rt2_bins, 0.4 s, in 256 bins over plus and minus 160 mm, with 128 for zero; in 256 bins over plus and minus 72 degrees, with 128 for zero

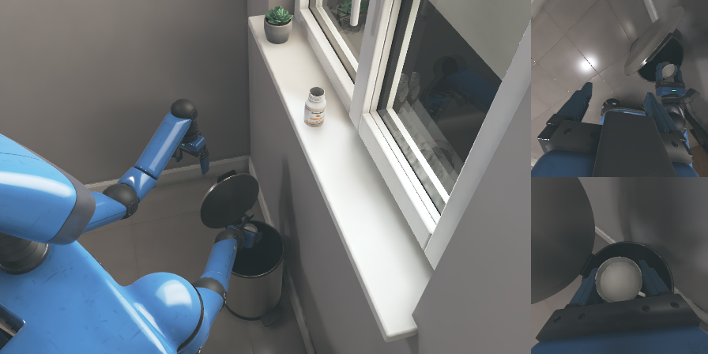R 696 9 447, 70 8 -71, 11 -99 0, 66. L 683 216 704, 0 0 -100, 0 -100 0, 94. Camera -145 -536 1894, 57 33 -75, 51 -86 1

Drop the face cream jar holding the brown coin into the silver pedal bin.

0 128 128 103 128 128 128 102 128 128 104 128 128 128 0
